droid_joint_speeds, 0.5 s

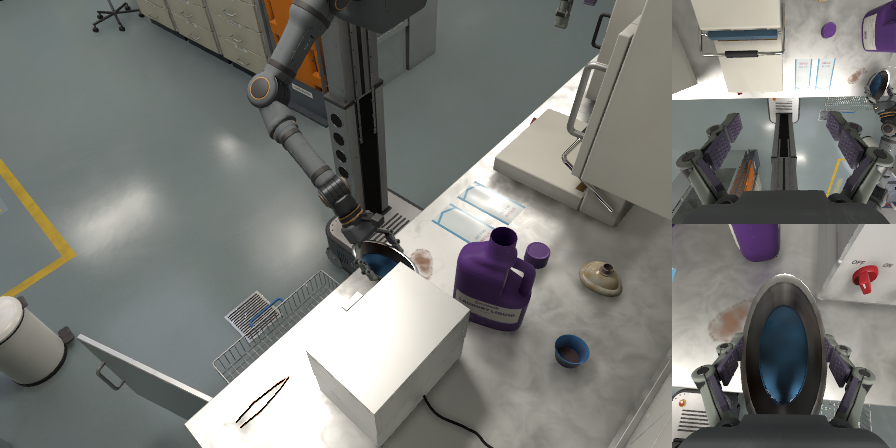R joints -15 52 81 70 -30 -23, 498 -509 934, 66 4 -75, 7 -100 1, 93. L joints 110 -22 4 8 -112 24, 608 -19 1403, -1 0 -100, 0 -100 0, 106. Torso joints 896. Camera 1003 -1028 1926, -53 40 -75, 70 71 -11

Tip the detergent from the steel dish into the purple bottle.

[0.10, 0.35, 0.36, -0.19, -0.30, 0.62, 0.21, 0.00, 0.00, 0.00, 0.00, 0.00, 0.00, 0.00, 0.000]
